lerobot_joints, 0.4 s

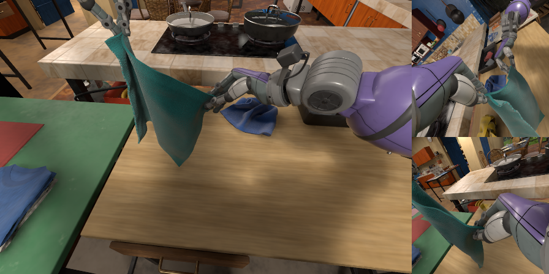R joints 92 54 -67 123 -118 40 -95, 491 -9 1053, -8 80 -59, 100 10 0, 0, tips 17 40 126, 26 50 126, 3 49 125, -13 47 121. L joints 141 55 -94 90 131 -65 -42, 529 156 1192, 15 -17 -97, -25 95 -20, 0, tips 15 -40 125, 21 -55 127, 5 -46 124, -13 -47 122. Torso joints 427. Base. Head 0 49. Camera 166 0 1306, 66 0 -75, 0 -100 0
{"right_j1.pos": 91.9, "right_j2.pos": 54.2, "right_j3.pos": -67.5, "right_j4.pos": 122.7, "right_j5.pos": -117.5, "right_j6.pos": 39.6, "right_j7.pos": -94.7, "right_grip.pos": 0, "right_thumb_x.pos": 17.0, "right_thumb_y.pos": 40.0, "right_thumb_z.pos": 125.5, "right_index_x.pos": 25.9, "right_index_y.pos": 50.4, "right_index_z.pos": 125.8, "right_middle_x.pos": 3.1, "right_middle_y.pos": 49.1, "right_middle_z.pos": 124.6, "right_ring_x.pos": -12.8, "right_ring_y.pos": 46.9, "right_ring_z.pos": 121.1, "left_j1.pos": 141.1, "left_j2.pos": 54.9, "left_j3.pos": -93.6, "left_j4.pos": 89.7, "left_j5.pos": 130.8, "left_j6.pos": -65.2, "left_j7.pos": -42.1, "left_grip.pos": 0, "left_thumb_x.pos": 15.1, "left_thumb_y.pos": -40.1, "left_thumb_z.pos": 125.3, "left_index_x.pos": 21.4, "left_index_y.pos": -55.1, "left_index_z.pos": 126.7, "left_middle_x.pos": 4.7, "left_middle_y.pos": -45.5, "left_middle_z.pos": 124.0, "left_ring_x.pos": -12.5, "left_ring_y.pos": -47.0, "left_ring_z.pos": 121.7, "t1.pos": 426.6, "forward.pos": 0.0, "left.pos": 0.0, "turn_left.pos": 0.0, "pan.pos": 0.1, "tilt.pos": 48.7}

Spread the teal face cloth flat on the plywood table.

{"right_j1.pos": 103.1, "right_j2.pos": 50.3, "right_j3.pos": -67.4, "right_j4.pos": 116.9, "right_j5.pos": -111.4, "right_j6.pos": 53.9, "right_j7.pos": -99.6, "right_grip.pos": 0, "right_thumb_x.pos": 17.5, "right_thumb_y.pos": 65.9, "right_thumb_z.pos": 114.4, "right_index_x.pos": 19.2, "right_index_y.pos": 35.4, "right_index_z.pos": 119.8, "right_middle_x.pos": 4.1, "right_middle_y.pos": 44.0, "right_middle_z.pos": 121.8, "right_ring_x.pos": -12.8, "right_ring_y.pos": 47.2, "right_ring_z.pos": 121.1, "left_j1.pos": 138.7, "left_j2.pos": 54.6, "left_j3.pos": -93.6, "left_j4.pos": 86.1, "left_j5.pos": 128.1, "left_j6.pos": -64.6, "left_j7.pos": -46.1, "left_grip.pos": 0, "left_thumb_x.pos": 17.2, "left_thumb_y.pos": -65.6, "left_thumb_z.pos": 114.6, "left_index_x.pos": 19.7, "left_index_y.pos": -37.6, "left_index_z.pos": 119.6, "left_middle_x.pos": 4.8, "left_middle_y.pos": -42.3, "left_middle_z.pos": 122.2, "left_ring_x.pos": -12.5, "left_ring_y.pos": -47.4, "left_ring_z.pos": 121.7, "t1.pos": 426.6, "forward.pos": 0.0, "left.pos": -0.2, "turn_left.pos": 0.0, "pan.pos": 0.1, "tilt.pos": 48.7}
